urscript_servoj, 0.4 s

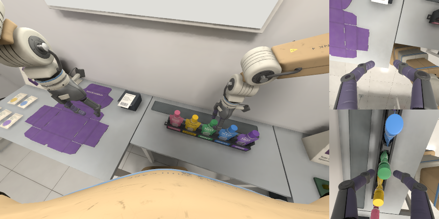R joints 110 30 -126 115 -60 5 1, 349 -244 170, 0 0 -100, -98 17 0, 39, tips 0 -28 147, 0 28 147. L joints 136 41 -123 129 -68 25 -103, 311 280 302, 0 0 -100, -11 -99 0, 40, tips 0 28 146, 0 -29 147. Torso joints 587. Base. Head 0 55. Camera 89 1 646, 57 0 -82, 0 -100 0
servoj([1.9221, 0.5237, -2.2012, 2.0063, -1.0413, 0.0882, 0.0155]) # right
rq_move(176) # right
set_thumb([0.000, -0.028, 0.147]) # right
set_index([0.000, 0.028, 0.147]) # right
servoj([2.3714, 0.7106, -2.1526, 2.2548, -1.1852, 0.4276, -1.7932]) # left
rq_move(174) # left
set_thumb([0.000, 0.028, 0.146]) # left
set_index([0.000, -0.029, 0.147]) # left
set_torso([0.587])
set_base([0.000, 0.000, 0.0000])
set_head([0.0013, 0.9591])

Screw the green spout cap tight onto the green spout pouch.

servoj([1.9189, 0.5287, -2.2003, 2.0045, -1.0410, 0.0875, -0.8650]) # right
rq_move(177) # right
set_index([0.000, 0.027, 0.147]) # right
servoj([2.3703, 0.7106, -2.1530, 2.2547, -1.1846, 0.4262, -1.7933]) # left
set_index([0.000, -0.028, 0.147]) # left
set_head([0.0024, 0.9590])
